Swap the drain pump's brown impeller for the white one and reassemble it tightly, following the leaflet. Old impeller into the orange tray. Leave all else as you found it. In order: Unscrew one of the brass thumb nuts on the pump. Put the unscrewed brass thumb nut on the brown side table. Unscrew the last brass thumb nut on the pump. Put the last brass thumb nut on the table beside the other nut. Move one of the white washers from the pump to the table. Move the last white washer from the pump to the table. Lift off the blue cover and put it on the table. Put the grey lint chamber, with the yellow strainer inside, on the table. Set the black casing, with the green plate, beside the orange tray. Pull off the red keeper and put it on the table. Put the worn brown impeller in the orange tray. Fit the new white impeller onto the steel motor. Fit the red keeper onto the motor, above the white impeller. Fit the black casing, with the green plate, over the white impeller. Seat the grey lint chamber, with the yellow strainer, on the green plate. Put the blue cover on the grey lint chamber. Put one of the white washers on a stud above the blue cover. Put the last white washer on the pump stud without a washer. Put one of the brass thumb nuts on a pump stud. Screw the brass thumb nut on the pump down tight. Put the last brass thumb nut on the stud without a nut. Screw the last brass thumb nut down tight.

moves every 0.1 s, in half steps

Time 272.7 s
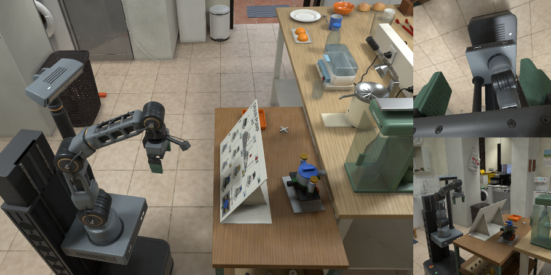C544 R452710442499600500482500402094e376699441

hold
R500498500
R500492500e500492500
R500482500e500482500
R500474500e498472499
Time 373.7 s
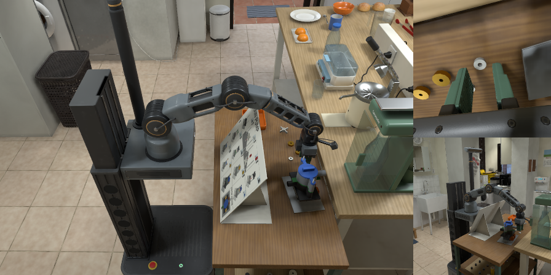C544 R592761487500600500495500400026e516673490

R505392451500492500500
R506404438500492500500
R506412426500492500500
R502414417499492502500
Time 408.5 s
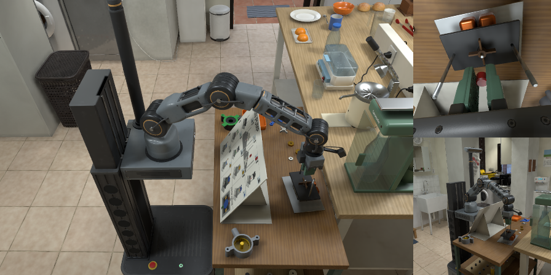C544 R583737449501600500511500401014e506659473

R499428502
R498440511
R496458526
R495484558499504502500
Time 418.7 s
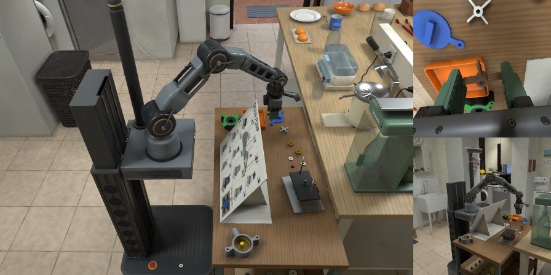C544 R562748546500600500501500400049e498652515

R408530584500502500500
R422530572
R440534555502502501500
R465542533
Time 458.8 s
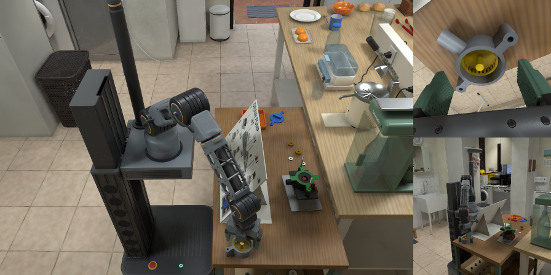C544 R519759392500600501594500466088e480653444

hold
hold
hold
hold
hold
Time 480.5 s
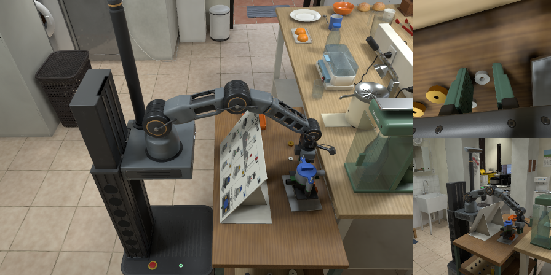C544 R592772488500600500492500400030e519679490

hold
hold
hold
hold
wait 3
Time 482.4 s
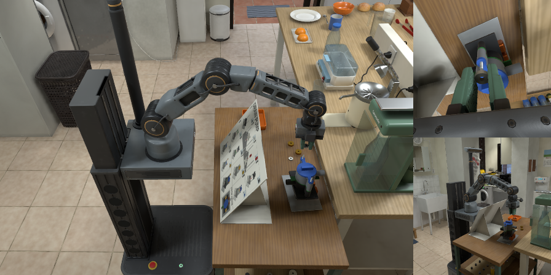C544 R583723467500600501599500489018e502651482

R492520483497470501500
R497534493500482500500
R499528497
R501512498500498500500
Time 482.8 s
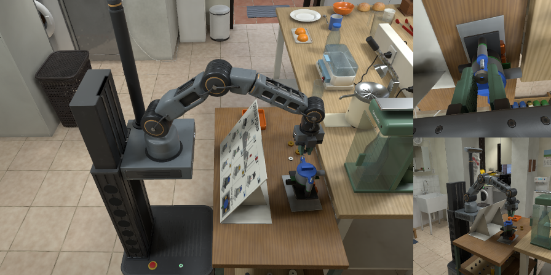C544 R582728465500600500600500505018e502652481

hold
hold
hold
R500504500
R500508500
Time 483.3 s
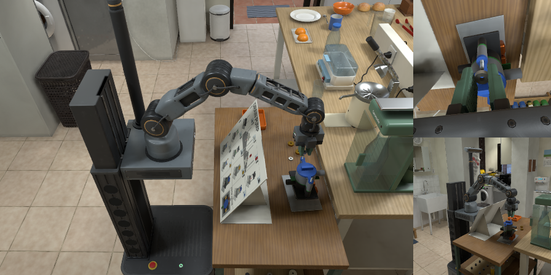C544 R582728465500600500600500505018e502652481

R502512501
R502512501
R500512500
R500512500
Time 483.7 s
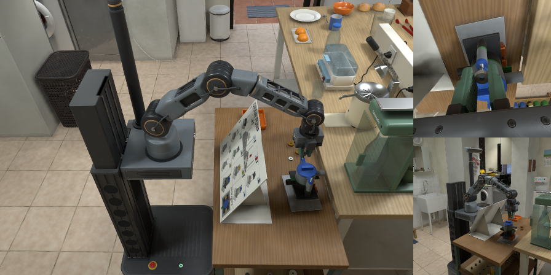C544 R582731465500600500600500505018e503653480

R500510500
R500510500
R500512500
R500512500
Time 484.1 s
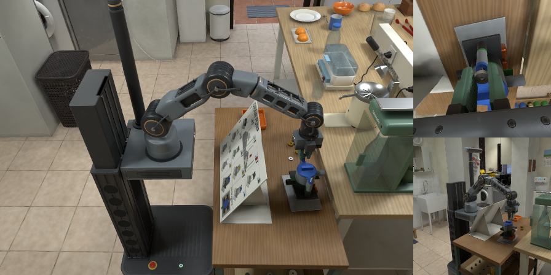C544 R582733465500600500600500505018e504654480

R500512500
R500512500
R500512500
R500510500
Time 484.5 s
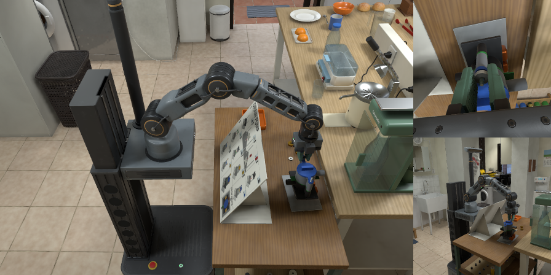C544 R582736465500600500600500505018e504654480

R500506500
hold
hold
R500504500500500500512
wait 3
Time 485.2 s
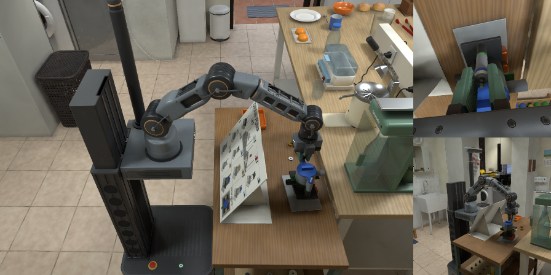C544 R582736465500600500600500505018e504655480

hold
hold
R500498500
hold
hold
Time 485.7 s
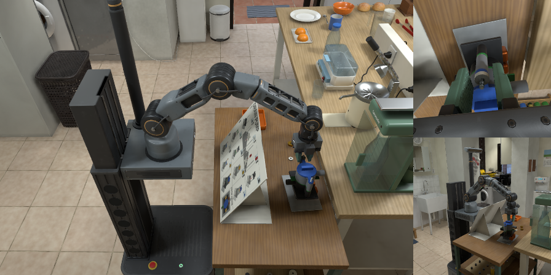C544 R582737465500600500600500505030e504655480

R500478500
R500456500
R498442503
R499448509
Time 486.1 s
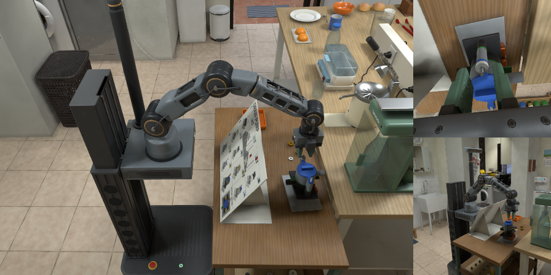C544 R582729465500600500600500505030e502652481

R500474526
R497506546
R496532571500506500500
R497546588500516500500
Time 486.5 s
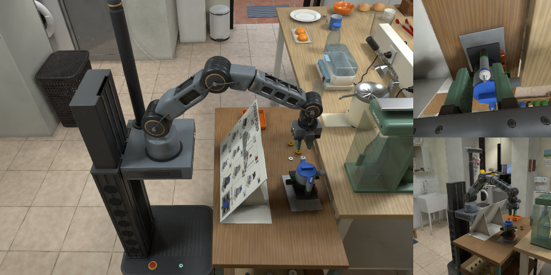C544 R582727472500600500600500505030e502651485

R496556597500530500500
R497562592502544501500
R497578573503556499500
R497596550501566498500
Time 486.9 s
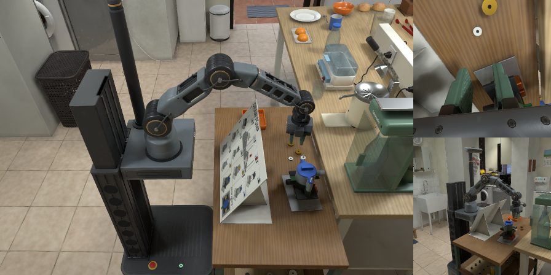C544 R581742493500600500597500474030e505654492

R499608528500568500500
R501606513502562501500
R501588503503542499500
R500562500501522498500
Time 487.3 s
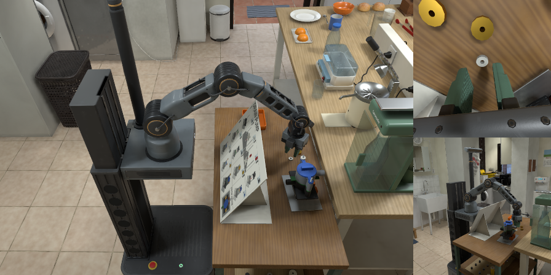C544 R580764496499600500577501436030e512664494

R500532500
hold
hold
hold
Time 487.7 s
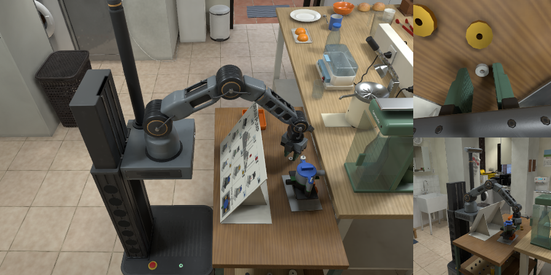C544 R580768496500600500575500434030e513666494

R498516499
R498530499500500500470
R498526499
hold
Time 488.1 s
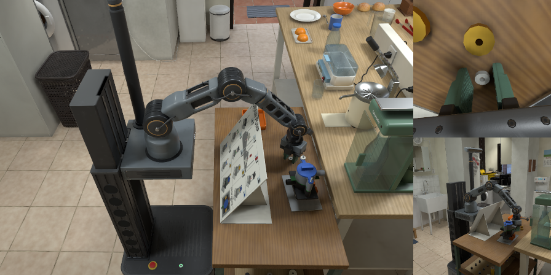C544 R580772496500600500575500434025e514668494

hold
hold
hold
hold
hold
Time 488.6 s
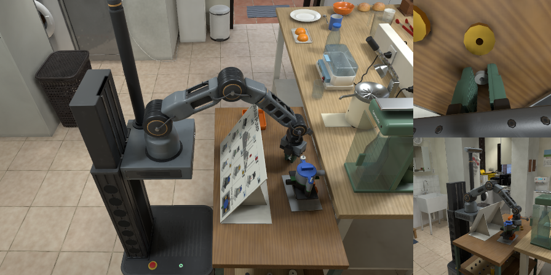C544 R580772496500600500575500434018e514668494

R500474500500492500500
R501444498500482500500
R500414496500470500500
R499396490499458502500
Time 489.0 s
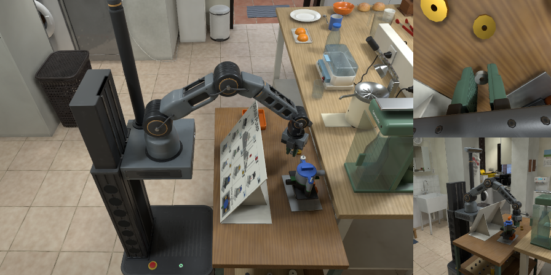C544 R580759496500600500585500447018e511662494

R501388479499450502500
R501390465500448500500
R502398447500450500500
R503408431499454502500
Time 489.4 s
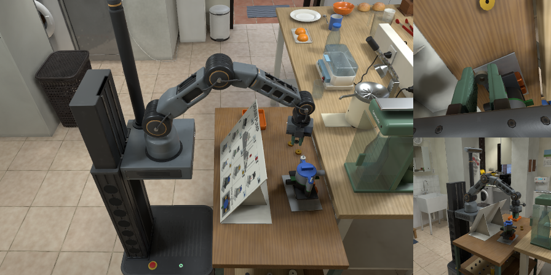C544 R581736487500600500598500481018e504652491

R504424415499460502500
R505440402500468500500
R507460391498476499500
R505474386498484499500
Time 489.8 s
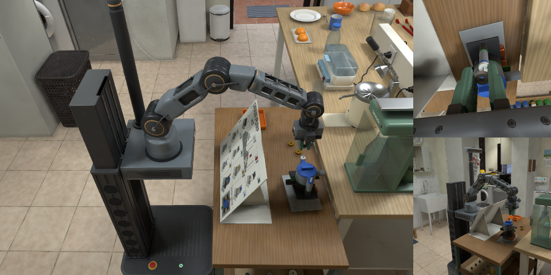C544 R582725466500600500600500503018e501651482

R506490384
R506496384500498500500
R506504395
R506508412
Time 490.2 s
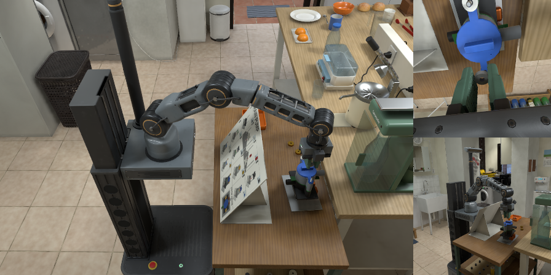C544 R583724443500600501600500505018e504657472

R503518443
R500528469
R502522489
hold
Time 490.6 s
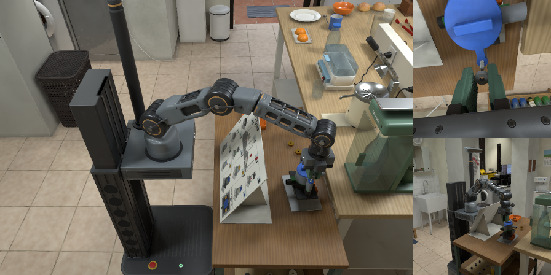C544 R583728437500600500600500505018e506662467

hold
hold
R500502500
R500508500
R500512500
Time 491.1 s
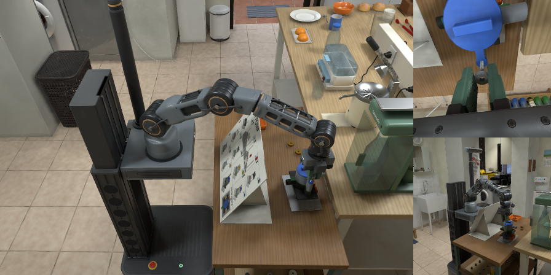C544 R583729437500600500600500505018e506662467

R500512500
R500510500
R500510500
R500512500
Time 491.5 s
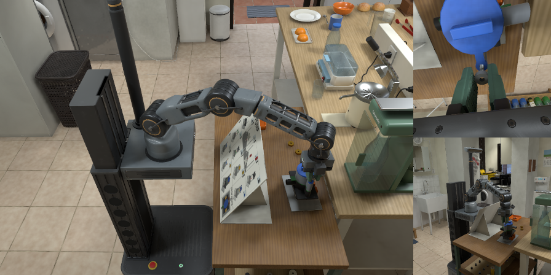C544 R583732437500600500600500505018e506663467

R500512500
R500512500
R500512500
R500512500
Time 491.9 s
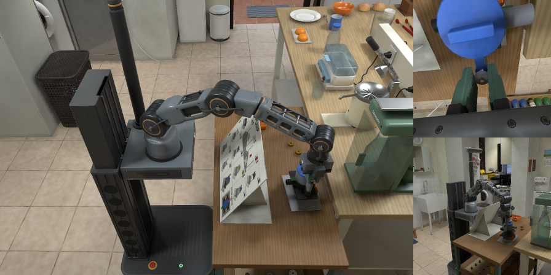C544 R583734437500600500600500505018e507663467

R500510500
R500510500
R500512500
R500510500
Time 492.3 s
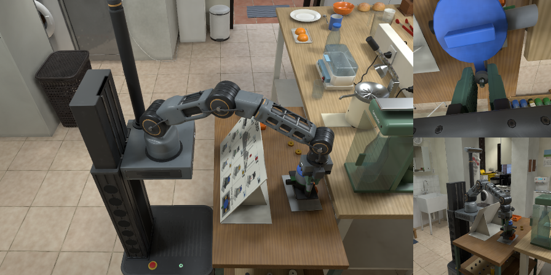C544 R583737437500600500600500505018e507664467

hold
hold
R500502500500500500512
hold
hold
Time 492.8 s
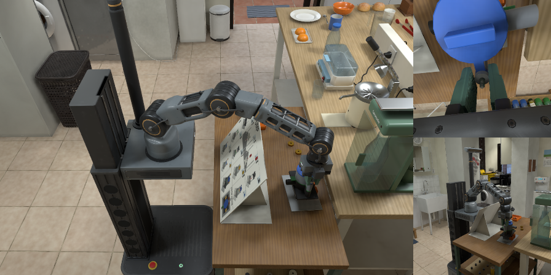C544 R583737437500600500600500505019e507664467

hold
hold
hold
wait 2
R500478500
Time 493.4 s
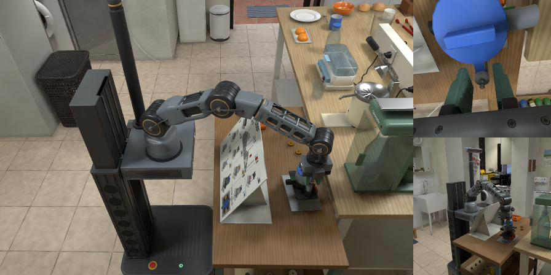C544 R583737437500600500600500505030e507664467

R499454502500500500508
R500440504500498500500
R501442513500494500500
R504460538499490502500
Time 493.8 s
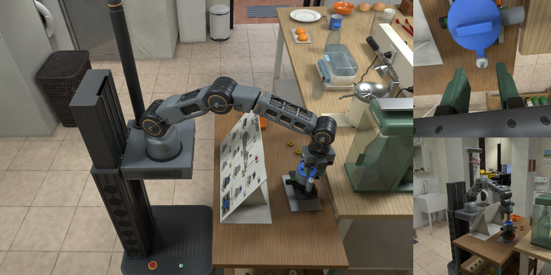C544 R583725438500600500600500508038e505661468

R505478567500488500500
R509492595500488500500
R511498611500486500500
R513504619500484500500
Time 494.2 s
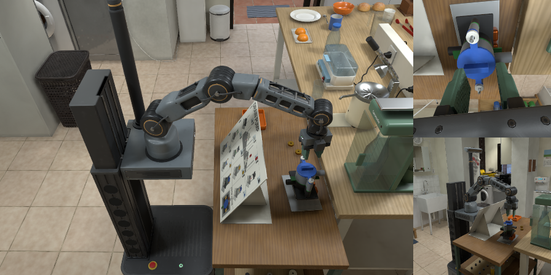C544 R586723459500600500598500518038e505656477

R511512618500482500500
R512528613500482500500
R512542609500482500500
R510560601502482501500
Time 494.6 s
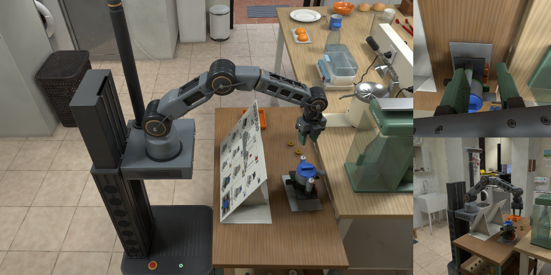C544 R588730483500600499595500531038e506656487

R508576590502482501500
R509590576500482500500
R508598566501482498500
R506602558501484498500
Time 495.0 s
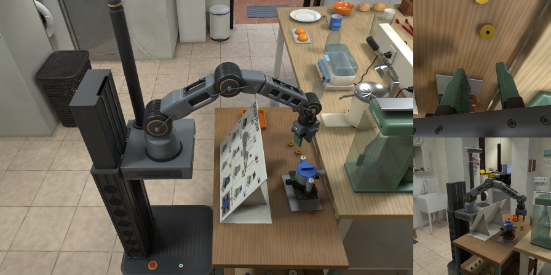C544 R590750499500600500590500543038e511663495

R504598550500486500500
R505582534500488500500
R504560517501492498500
R501532503501496498500
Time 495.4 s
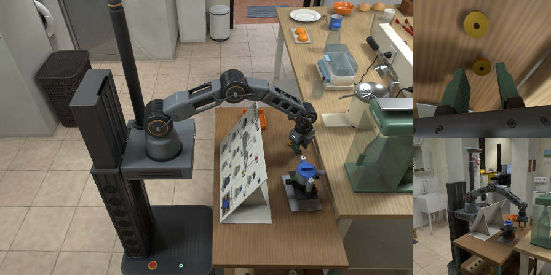C544 R590765505500600500587500550038e516673498

hold
R500500500
hold
R500500500
R500512500
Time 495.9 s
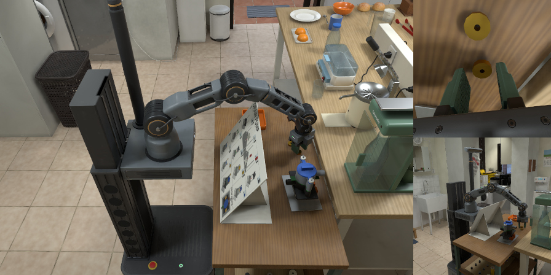C544 R590766505500600500587500550038e516674499

R500524500
R500528500
R500524500
R500514500
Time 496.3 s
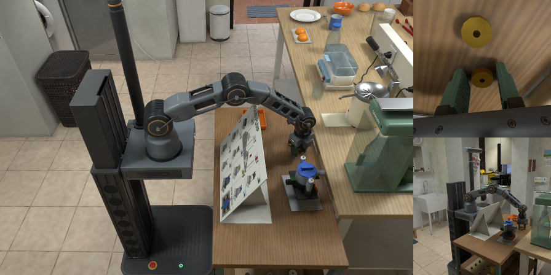C544 R590771505500600500587500550038e518677499

hold
hold
R500500500500500500462
hold
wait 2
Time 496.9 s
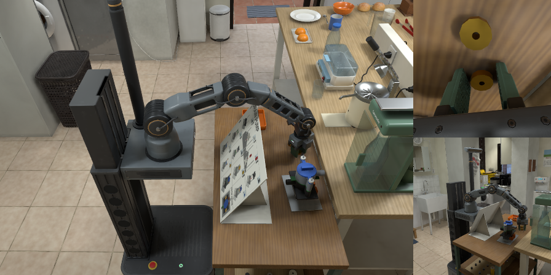C544 R590772505500600500587500550035e518677499

hold
hold
hold
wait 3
R499472497
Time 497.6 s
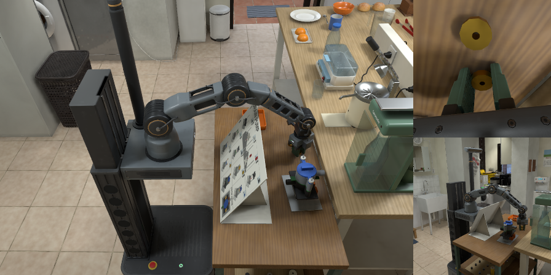C544 R590772505500600500587500550025e518677499

R501444491500498500500
R505416473500494500500
R508406453500494500500
R512402435500494500500
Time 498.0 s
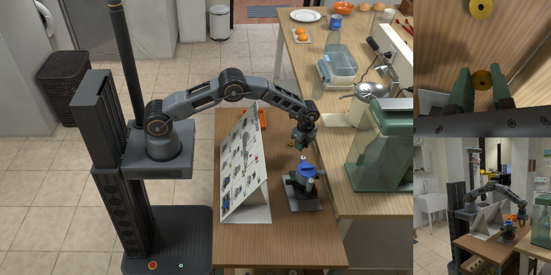C544 R591756500500600500585500552025e515669496

R513408423499492502500
R511414418499492502500
R511416415500492500500
R505422409500492500500
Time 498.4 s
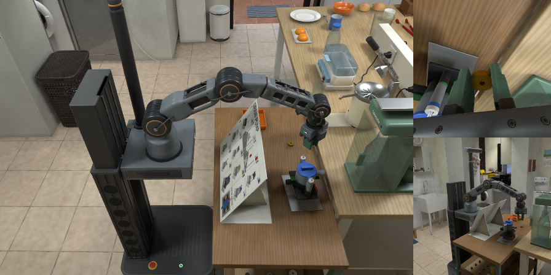C544 R594737483500600500582500557025e512664488

R498430402500494500500
R487444395500494500500
R481456391500492500500
R472470390499492502500
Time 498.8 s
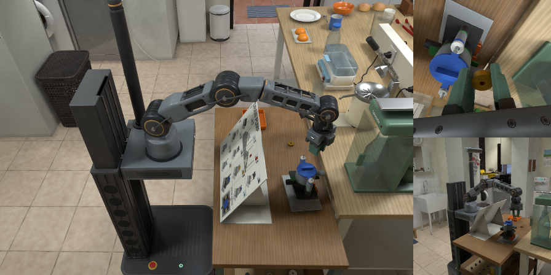C544 R592725461500600501579499562025e509662478

R465484393499492502500
R463496401498494499500
R466506418498494499500
R479522447
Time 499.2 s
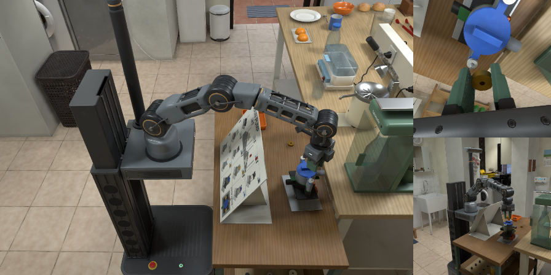C544 R584723440500600500576500565025e505660469

R491532473499496502500
R496526491
hold
hold
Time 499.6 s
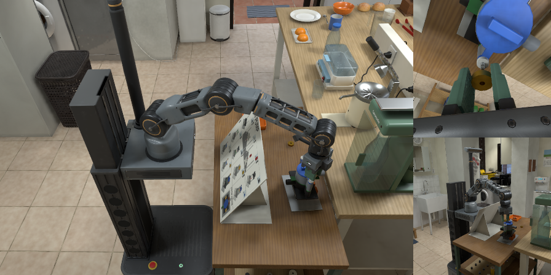C544 R583728437500600500574500567025e506661468

hold
hold
R502504501
R502508501
R502512501
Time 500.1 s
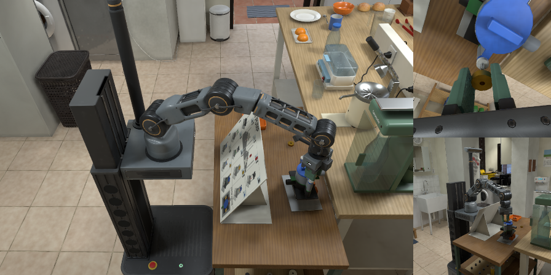C544 R583729437500600500574500567025e506662468

R500512500
R500512500
R500512500
R500512500
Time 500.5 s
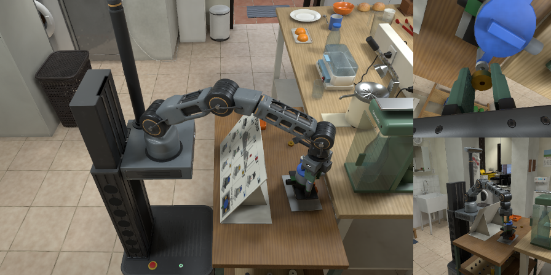C544 R583731437500600500574500567025e506662467

R500510500
R500510500
R500510500
hold
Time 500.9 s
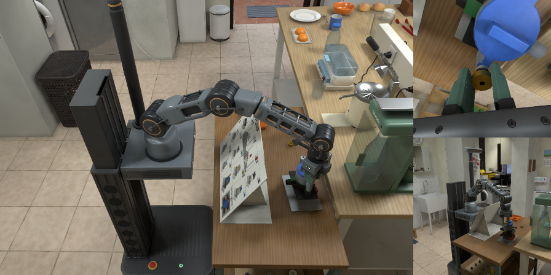C544 R583734437500600500575500567025e507663467

hold
R500502500500550500500
R500502500501600498500
R500502500501620498500
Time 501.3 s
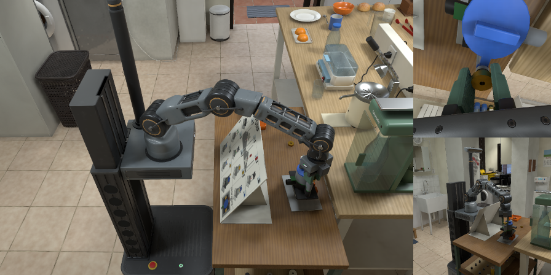C544 R583734437500600500593500537025e507663467

R501502498501622498500
R501502498501622498500
R501502498501622498500
R501502498501622498500
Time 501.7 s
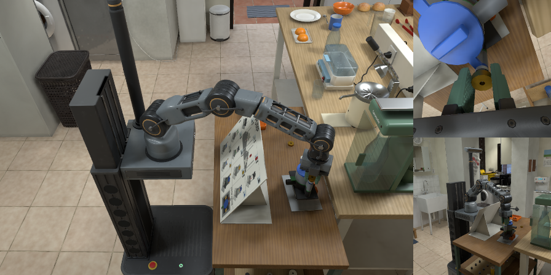C544 R583734437499600500587500451025e507663467

R501502498501622498500
R501502498501622498500
R501502498501622498500
R501502498501624498500
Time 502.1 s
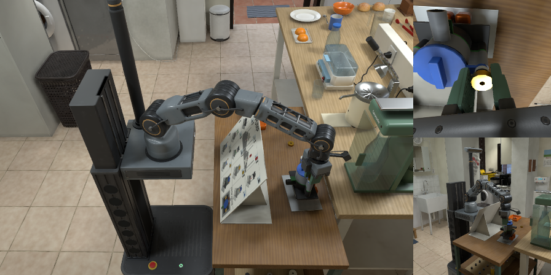C544 R583734437499600500517500401025e507664467

R501502498501624498500
R501502498501622498500
R501502498501622498500
R501502498501622498500
